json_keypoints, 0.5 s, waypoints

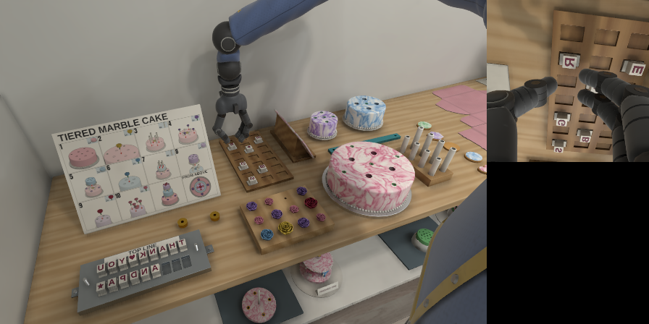R 814 -450 930, 0 1 -100, -53 -85 -1, 27, tips 0 -25 177, 15 23 178, -15 25 179. Camera 243 271 1563, 46 -62 -64, -82 -57 -3
{"arm": {"points": [814.0, -451.8, 1050.0, 826.3, -430.2, 930.3, 801.5, -470.2, 929.7], "thumb": [0.0, -25.5, 176.7], "index": [15.2, 23.5, 177.8], "middle": [-15.2, 24.7, 178.6]}}

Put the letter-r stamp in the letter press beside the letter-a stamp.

{"arm": {"points": [832.7, -465.0, 1034.6, 846.0, -444.2, 914.8, 821.3, -484.1, 914.4], "thumb": [0.0, -25.1, 176.8], "index": [15.2, 23.1, 177.5], "middle": [-15.2, 24.5, 178.6]}}
